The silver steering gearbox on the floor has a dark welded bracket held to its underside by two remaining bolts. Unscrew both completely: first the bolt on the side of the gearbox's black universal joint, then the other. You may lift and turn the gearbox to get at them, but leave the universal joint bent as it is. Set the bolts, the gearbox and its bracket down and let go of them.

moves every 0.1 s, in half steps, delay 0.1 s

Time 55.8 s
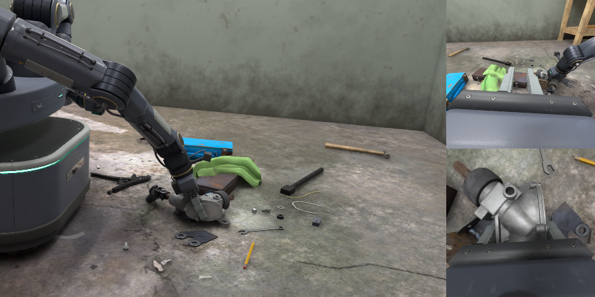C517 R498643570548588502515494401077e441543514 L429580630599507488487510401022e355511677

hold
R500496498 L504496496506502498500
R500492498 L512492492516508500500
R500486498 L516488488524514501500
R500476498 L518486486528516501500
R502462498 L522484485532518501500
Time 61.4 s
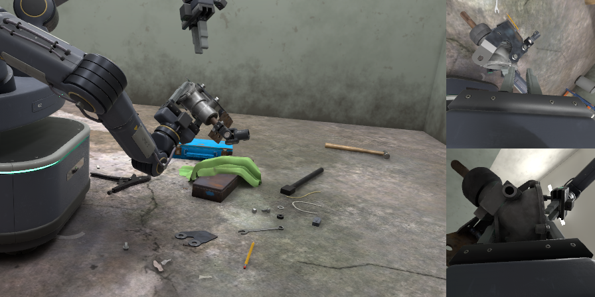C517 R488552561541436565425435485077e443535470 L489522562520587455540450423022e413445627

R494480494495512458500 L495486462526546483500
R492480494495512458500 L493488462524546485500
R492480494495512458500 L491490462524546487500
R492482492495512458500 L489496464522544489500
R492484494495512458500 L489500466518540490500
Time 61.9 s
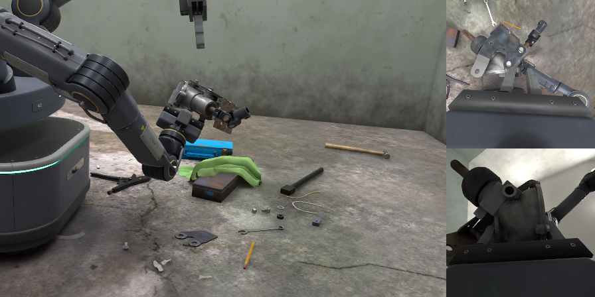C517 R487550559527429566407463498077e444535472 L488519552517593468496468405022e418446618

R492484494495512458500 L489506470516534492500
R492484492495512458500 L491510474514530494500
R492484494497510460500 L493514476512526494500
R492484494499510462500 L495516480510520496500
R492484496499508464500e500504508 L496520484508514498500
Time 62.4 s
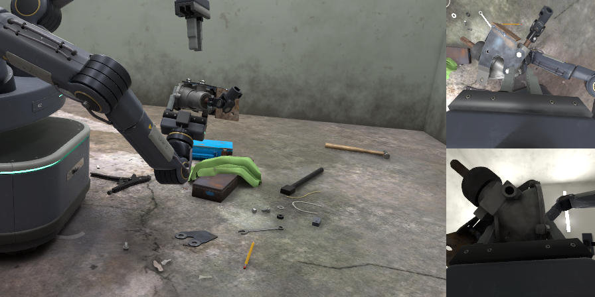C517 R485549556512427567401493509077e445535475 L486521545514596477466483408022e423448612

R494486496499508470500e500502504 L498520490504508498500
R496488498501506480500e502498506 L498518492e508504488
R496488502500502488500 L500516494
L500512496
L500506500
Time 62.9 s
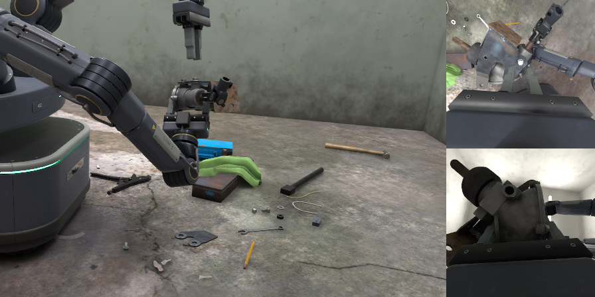C517 R484549555500425566402514516077e444537476 L485527541514597480457488410022e425449608

hold
hold
L498498500500502500500
hold
hold
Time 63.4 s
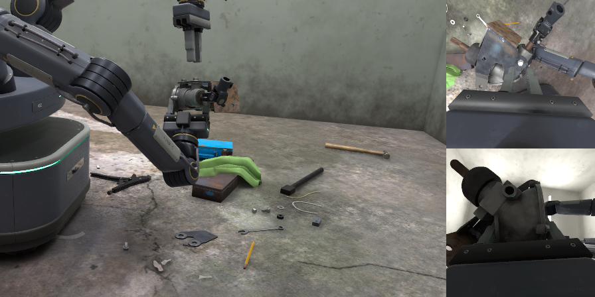C517 R484549555500425566402514516077e444537476 L485528541514597480457488411022e426450608

L502508498
L504518496498500502500
L504528494496502504500
L504530492496502506500
L502530492
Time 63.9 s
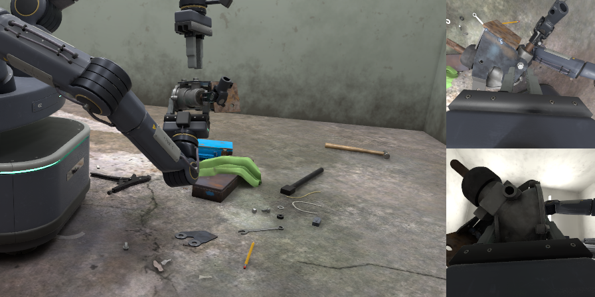C517 R484549555500425566402514516077e444537476 L487533540511597478456485411022e428452608

L502524494498500502500
L502518496
L502510498
L498504498
hold
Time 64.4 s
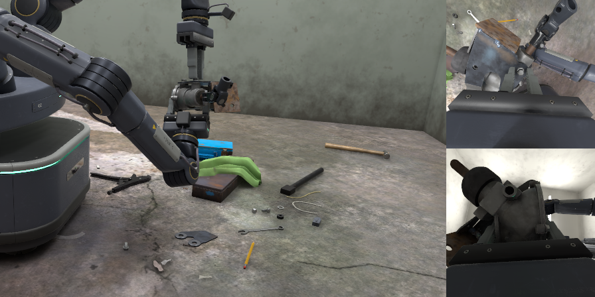C517 R484549555500425566402514516077e444537476 L487538539510597477456483412022e432456607

L498498500
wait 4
L498496500
hold
hold
hold
L498498500500500500478
hold
hold
hold
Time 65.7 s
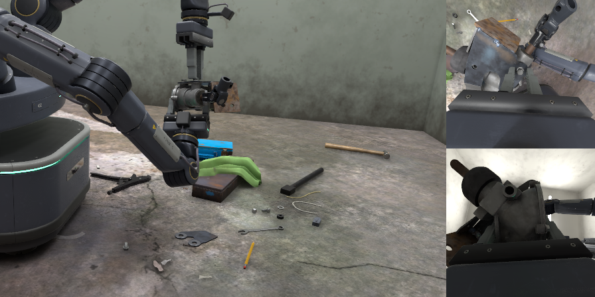C517 R484549555500425566402514516077e444537476 L487538539509597477456483412022e431455607

hold
hold
L498498500498476504500
L498498500494434516500
L498496500491402524500
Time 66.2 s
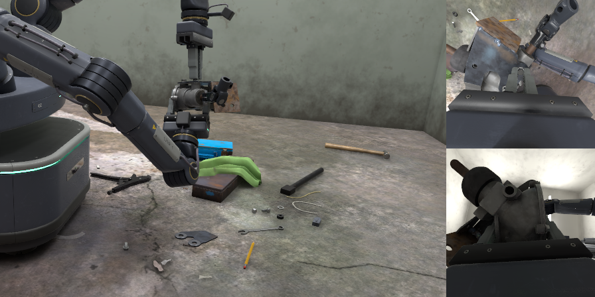C517 R484549555500425566402514516077e444537476 L487538539510597477462482409011e431455607

L498496500489392526500
L498498500489392526500
L498498500489392526500
L498498500489390526500
L498498500491392526500
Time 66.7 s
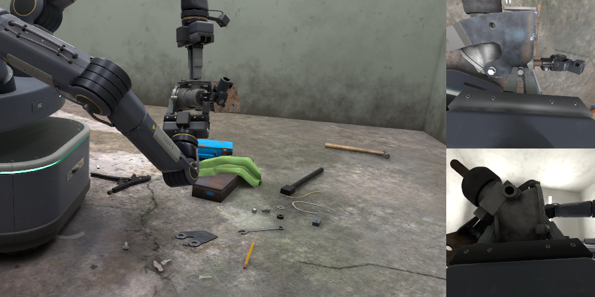C517 R484549555501425566402514516077e444537476 L487538539510597477558476422011e428450601

L498498500489392528500
L498498500489392528500
L498498502489390528500
L498498500491394526500
L498498500491394526500
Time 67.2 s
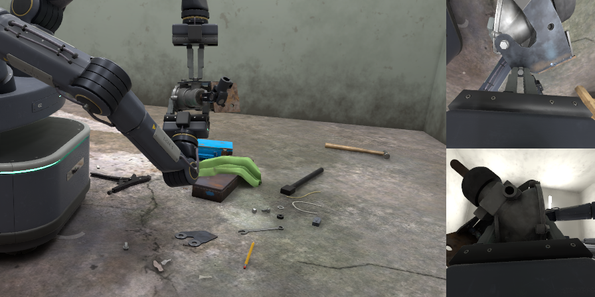C517 R484549555501425566402514516077e444537476 L487538539509597477600491502011e424446593

L498498500489394526500
L498498500489392526500
L496498500489392526500
L496498500489392526500e487496462
L496498500489392528500
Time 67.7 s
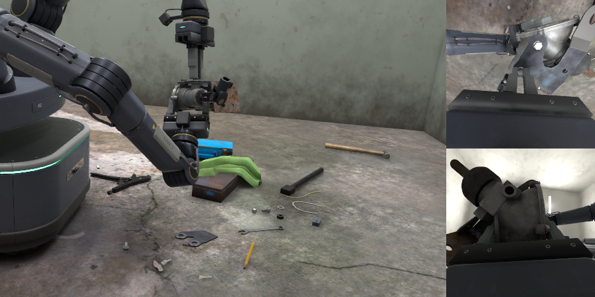C517 R484549555500425566402514516077e444537476 L487538539510597477542517589011e421444585

L498498500489392528500
L498498500489392526500
L498498500489390526500
L496498500489390526500
L496498500489392526500
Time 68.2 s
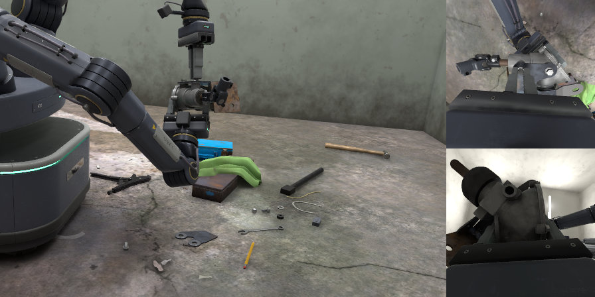C517 R484549555500425566402514516077e444537476 L487538539510597477443524578011e417443576

L498498500489392526500
L498498500489392526500
L498498500489392526500
L498498500489390526500
L498498500489392526500
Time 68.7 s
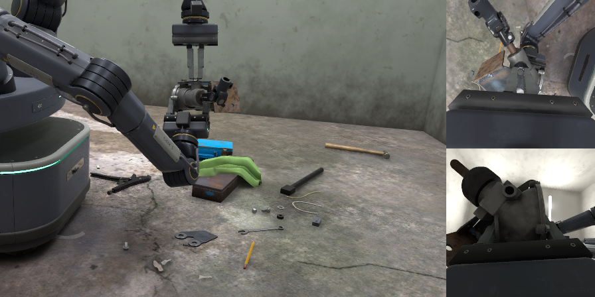C517 R484549555501425566402514516077e444537476 L487538539510597477401508489011e414444567

L498498500489392526500e491514458
L498498500489390526500
L498498500491416520500
L498498500496458510500
hold
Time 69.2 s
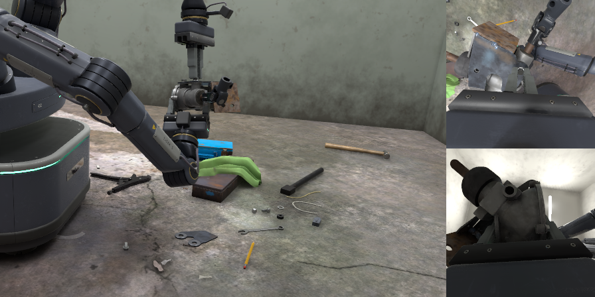C517 R484549555501425566402514516077e444537476 L487538539510597477452485414011e411446557

hold
hold
L500498500500502500510
hold
hold
hold
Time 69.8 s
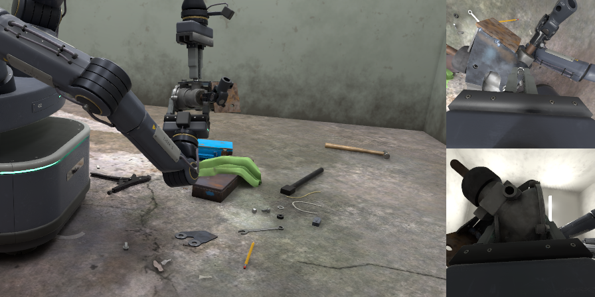C517 R484549555501425566402513516077e444537476 L487538539510597477456484412011e411447557

hold
L498498502
L498498502502524494500
L498498500506566484500
L498498500509598476500
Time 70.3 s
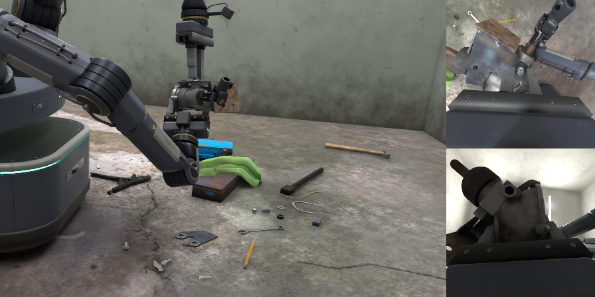C517 R484549555500425566402514516077e444537476 L487538539510597477450485415021e411446557

L498498502509608474500
L500498500511608474500
L500496500511606474500
L498496500511608474500
L498498502511610474500
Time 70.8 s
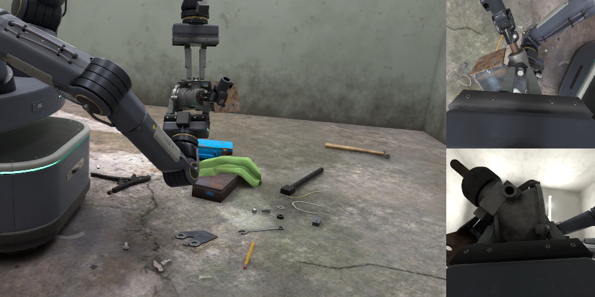C517 R484549555500425566402514516077e444537476 L487538538510597477401508492021e414444567

L498498500511606476500e515500528
L498498500509608474500
L498498500509608474500
L500498502511608474500
L500496500511608474500
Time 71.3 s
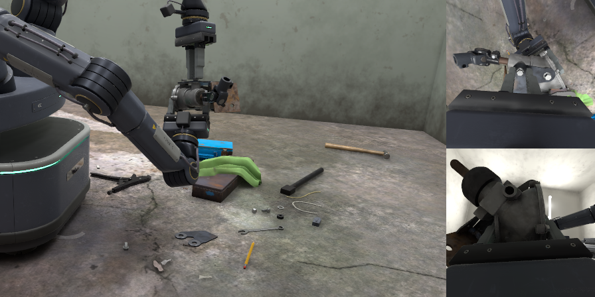C517 R484549555500425566402514516077e444537476 L487538539509597477446525580021e417443577

L498498500511606474500
L498498500511608474500
L498498500511608474500
L500498500511608474500
L500498500511610474500
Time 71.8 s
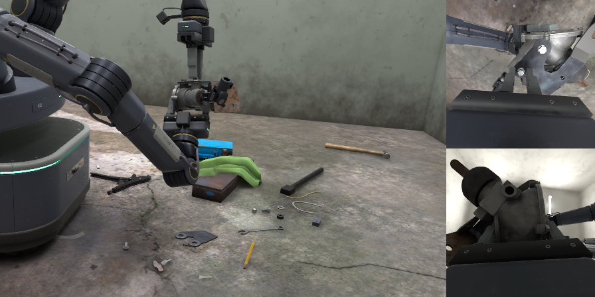C517 R484549555500425566402514516077e444537476 L487538539509597477545516588021e421444586

L498498500511608474500e513510524
L498498500509606474500
L498498500509606474500
L498498502511608474500
L498498500511610474500
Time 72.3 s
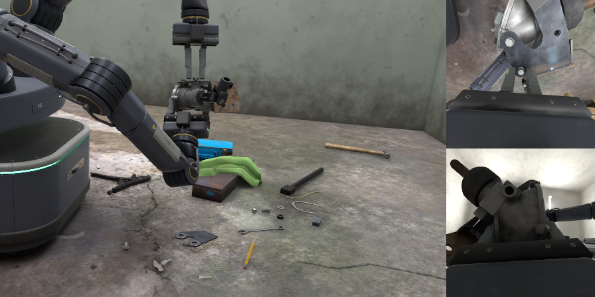C517 R484549555500425566402514516077e444537476 L487538539509597477599492507021e424446594

L500498500511610474500
L500498500511606474500
L498498500511608472500
L498498500511610472500
L498498500511608474500
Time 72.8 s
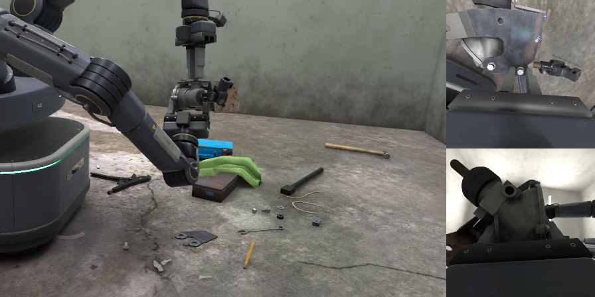C517 R484549555500425566402514516077e444537476 L487538539510597478553476419021e428451601

L500498500511608474500
L500498500509606474500
L498498500507584480500
L498498500504542490500
hold
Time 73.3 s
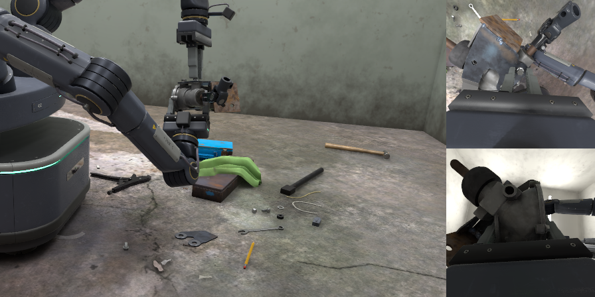C517 R484549555500425566402514516077e444537476 L487538539510597477460483410021e431456607

hold
L498498500500500500479
hold
L500498502
L500500502
hold
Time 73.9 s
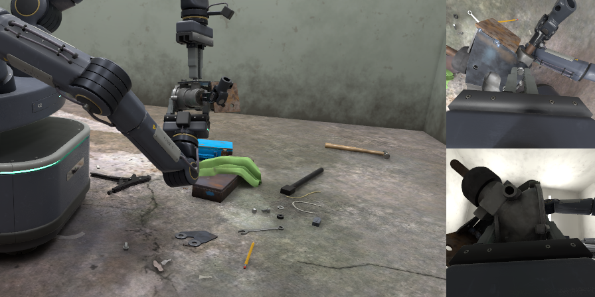C517 R484549555500425566402514516077e444537476 L487538539510597477456484412011e432456608

hold
L498498500500492502500
L498498500496454510500
L498498500491414520500e489482476
L498498500489394526500
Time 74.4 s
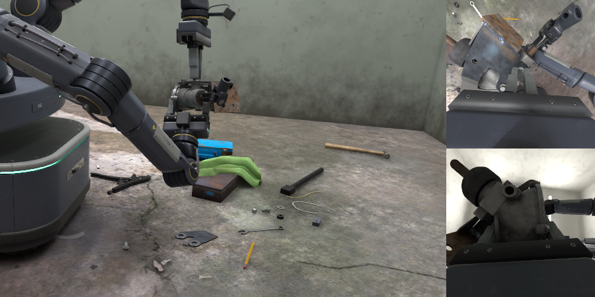C517 R484549555501425566402514516077e444537476 L487538539510597477478480405011e431455607

L498498500489390526500
L498498500489392526500
L498498500489394526500
L498498500489390528500
L498498500489392526500
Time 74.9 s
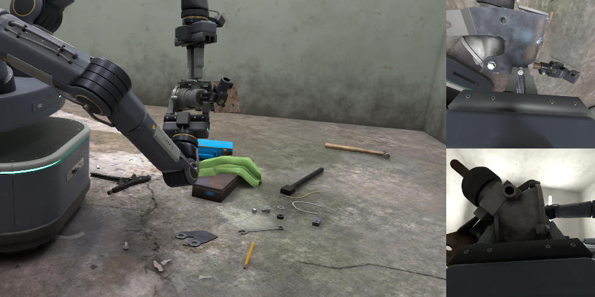C517 R484549555501425566402514516077e444537476 L487538539510597477573477436011e427450600

L498498500491394526500
L498498500491392528500
L498500500489394526500
L498500500489394526500
L498498500489394526500
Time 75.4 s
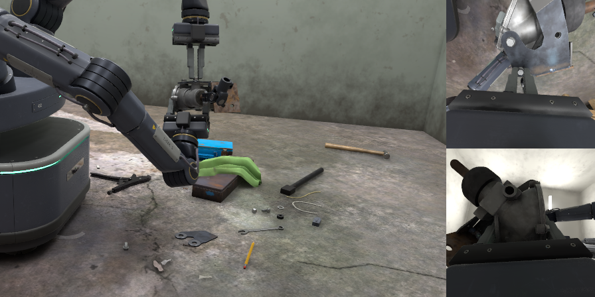C517 R484549555501425566402514516077e444537476 L487538539510597477595498531011e424446593

L498498500489392526500
L498498500489390528500
L498498500489392528500
L498500500489394526500
L498498500489394526500e487496462
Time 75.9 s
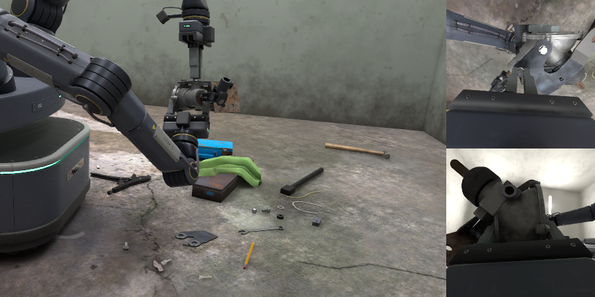C517 R484549555501425566402514516077e444537476 L487538539509597477521521595011e420444585

L498498500489392526500
L498498500489390526500
L498500500489392526500
L498500500489392528500
L498498500489392526500
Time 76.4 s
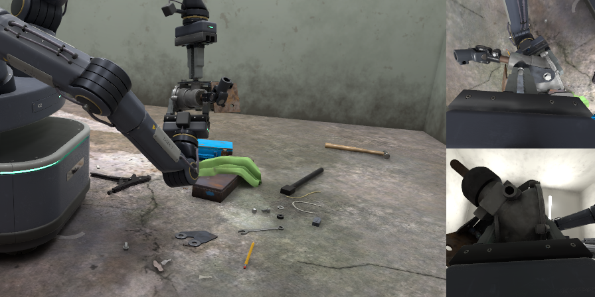C517 R484549555501425566402514516077e444537476 L487538539510597477427523565011e416443575

L498498500491390526500
L498498500491392526500
L498500500489394526500
L498498500489392526500
L498498500489392526500
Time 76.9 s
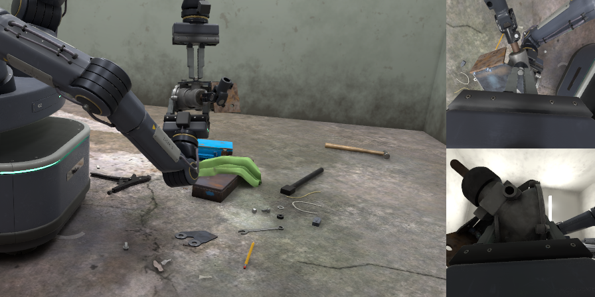C517 R484549555501425566402513516077e444537476 L487538539510597477405502469011e413444566

L500498500489392526500
L498500500489398524500
L498498500494436516500
L498498502498478506500
hold
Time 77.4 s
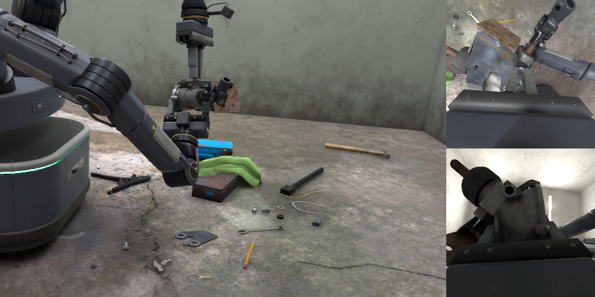C517 R484549555501425566402514516077e444537476 L487538539510597477456483412011e411446558

hold
L500500500500502500510
hold
hold
R498486504 L498498500
hold
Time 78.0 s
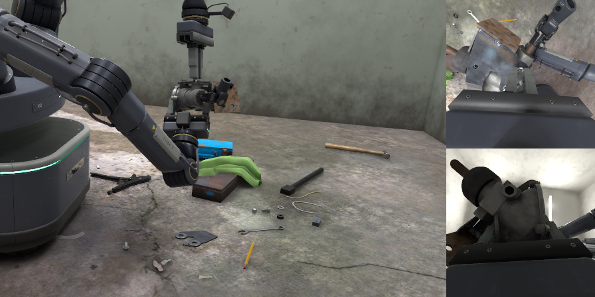C517 R484549555501425566402513516077e444537476 L487538539510597477456483412011e411446558

hold
L500498502500506498500
L498498502504544488500
L498498500509586478500e507494520
L498496500511606474500
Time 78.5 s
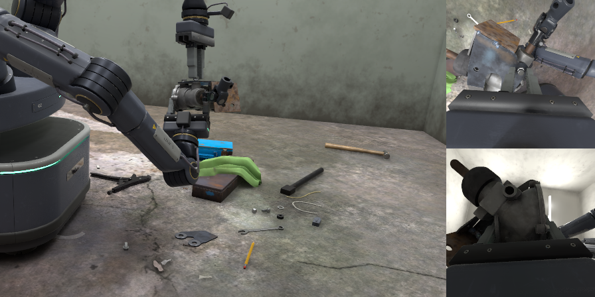C517 R484548555500425566402514516077e444537476 L487538539510597477444486418021e411446559

L500498500511608474500
L500498500511608474500
L498498500511610474500
L498496500511606474500
L498498500509606476500
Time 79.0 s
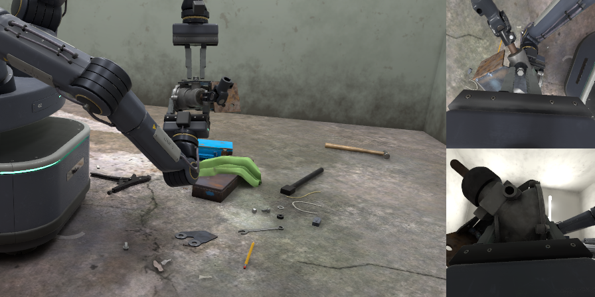C517 R484548555500425566402514516077e444537476 L487538539510597477401511504021e414444568

L498498500509608476500
L498498502511608474500
L498496500511610472500
L498496500511608474500
L500498500511608474500
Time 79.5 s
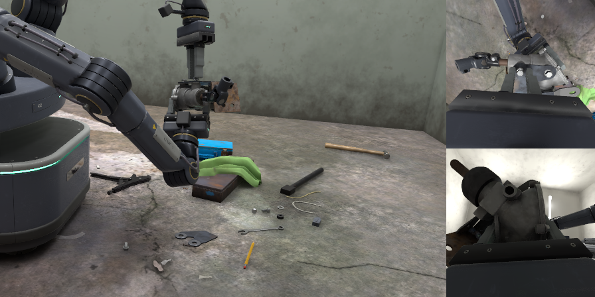C517 R484548555500425566402514516077e444537476 L487538539510597477455525586021e417443578

L500498500511608474500
L498498500511608474500
L498498500511608474500e513508524
L498498500509608474500
L498498500511608474500
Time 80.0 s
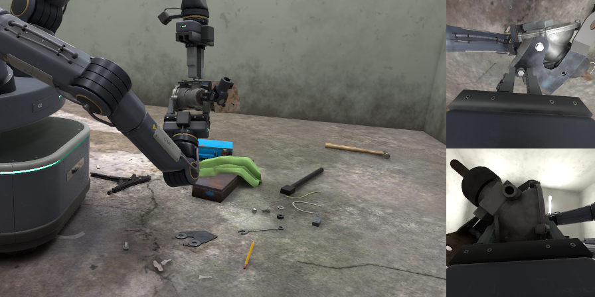C517 R484548555500425566402514516077e444537476 L487538539509597477555514582021e421444586

L500498502511608474500
L500498500511606474500
L498498500511606474500
L498498500511610474500
L498498502511608474500
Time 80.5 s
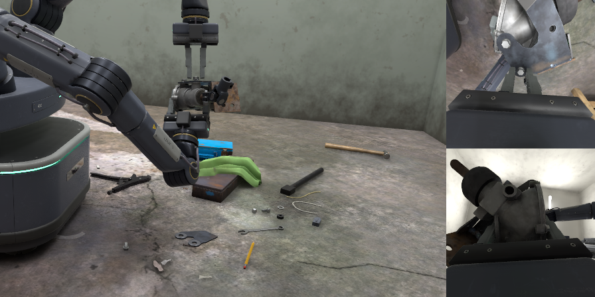C517 R484548555500425566402514516077e444537476 L487538539510597477599489497021e425447594

L498498500511608474500
L498498500511608474500
L500498500511608474500
L500498500509606474500
L500498500509608474500
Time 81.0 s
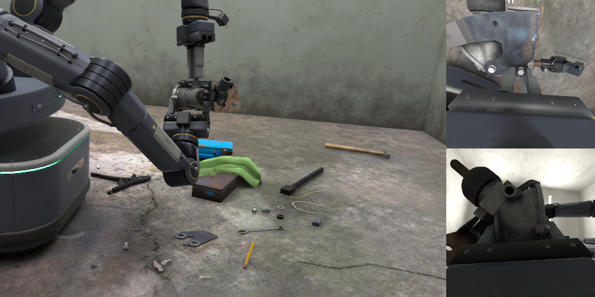C517 R484548555500425566402514516077e444537476 L487538539510597478544476414021e428451602

L498498500511608474500e514518518
L498498500511602476500
L498498498506564484500
L500498500502524494500
hold
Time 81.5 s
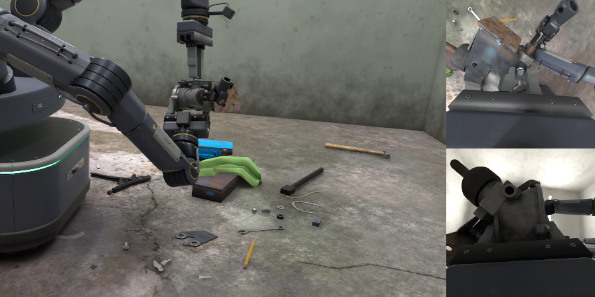C517 R484548555500425566402514516077e444537476 L487538539510597477458484411021e431455607

L498498500
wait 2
L498498500500500500479
L498498500498492502500
L498498500496454510500
L498498500491414520500
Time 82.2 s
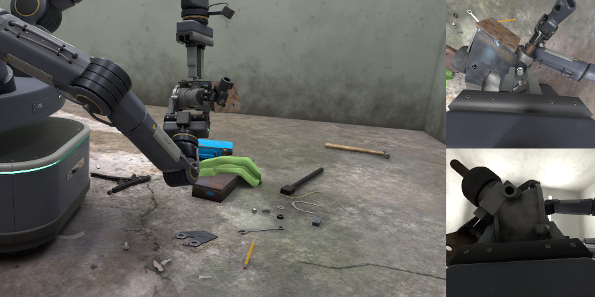C517 R484548555500425566402514516077e444537476 L487538539509597477458483411021e431455607

L498498500489394524500
L498498500489390526500
L498498500489390526500
L498498500489394526500
L498498500489394526500
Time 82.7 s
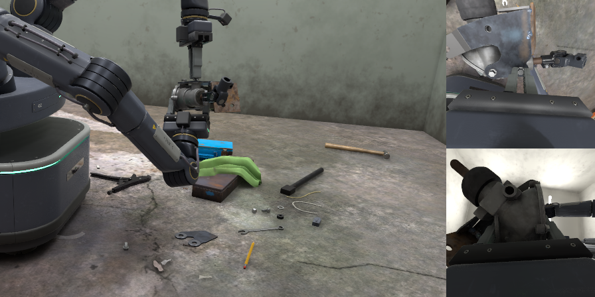C517 R484549555501425566402514516077e444537476 L487538539510597477549475417011e428450601

L498498500489390528500
L498498500491394526500
L498498500491394526500
L498498500489390528500
L496498502489392526500
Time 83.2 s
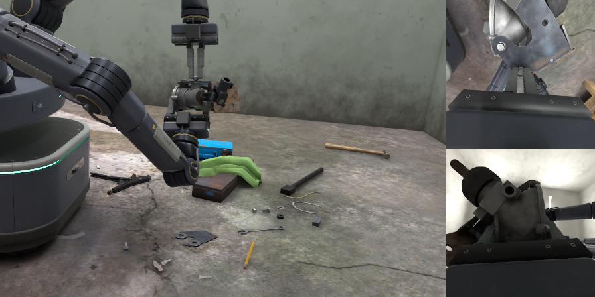C517 R484549555500425566402514516077e444537476 L487538539510597477600490501011e424447594

L496498502489392526500
L496498500489390528500e489492462
L496500500489392528500
L496500500489394528500
L496500500489392528500
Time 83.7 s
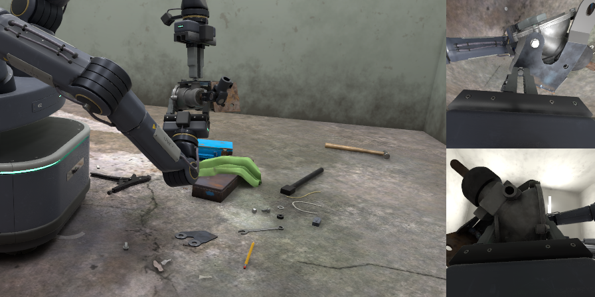C517 R484548555500425566402514517077e444537476 L487538539510597477551515585011e421444586

L496498500489394528500
L496498500489394526500
L496498500489392526500
L496498500489392528500
L496500500489392528500
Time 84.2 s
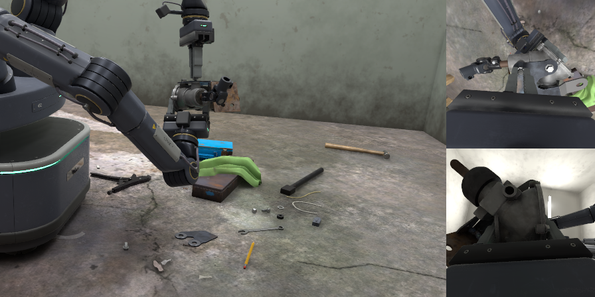C517 R484548555500425566402514517077e444537476 L487537539510597477452525584011e417443577

L496500498489390528500
L496498498489394526500
L496498500489392526500
L498498500489390526500
L498498500489392528500
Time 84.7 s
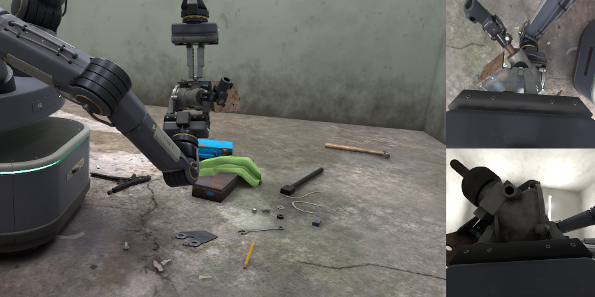C517 R484548555500425566402514517077e444537476 L487537539510597477401513510011e414443568

L498498500489390528500e491516456
L498498500489390526500
L498498498491400524500
L498498500494438516500
L498498500498476506500
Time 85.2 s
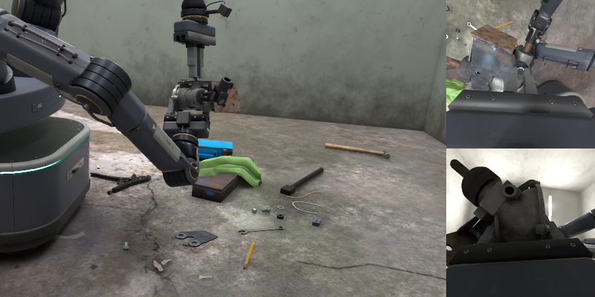C517 R484548555501425566402514516077e444537476 L487537539510597477447486416011e411446558

hold
hold
L498498500500502500510
hold
hold
hold
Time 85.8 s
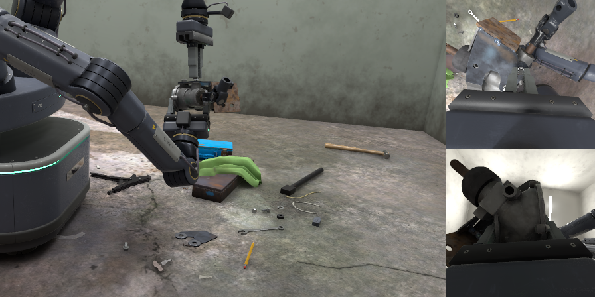C517 R484548555501425566402514516077e444537476 L487537539510597478456484411011e411447557

hold
hold
L500498502500508498500
L500500502504544490500
L498498500509584480500
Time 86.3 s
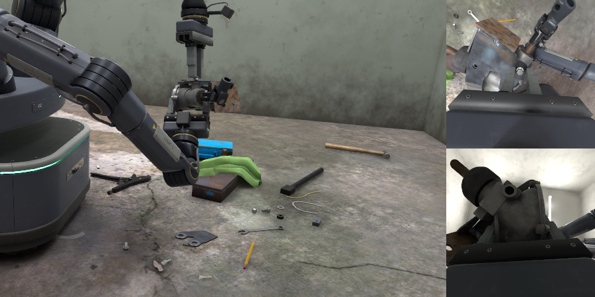C517 R484549555500425566402514516077e444537476 L487537538510597477456484412021e411446557

L498496500509604474500
L498498502509610474500
L500498502511608474500
L498498500511608474500
L498496500509608474500
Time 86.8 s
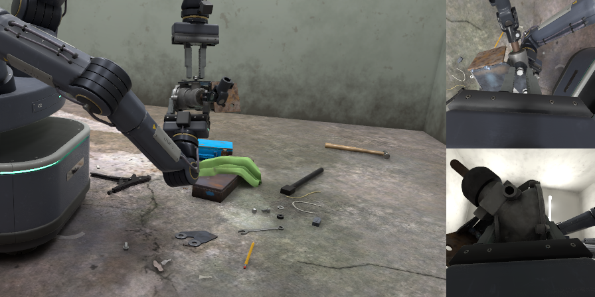C517 R484548555500425566402514516077e444537476 L487538539509597477404503473021e413444566

L498498500509608474500
L500498500511608474500
L498498500511610474500e513502526
L498496500511606474500
L498498500511606474500
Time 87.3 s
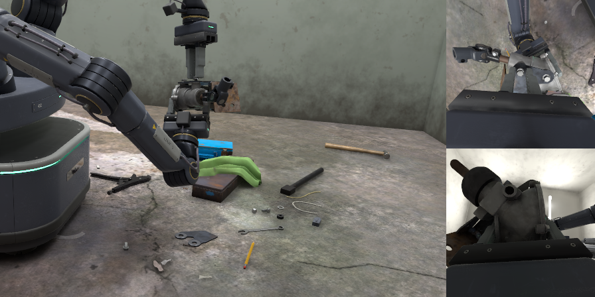C517 R484548555500425566402514516077e444537476 L487538539509597477439524575021e417443576

L498498500511608474500
L500498502509608474500
L500498502511608474500
L498498500511608474500
L498498498511610474500
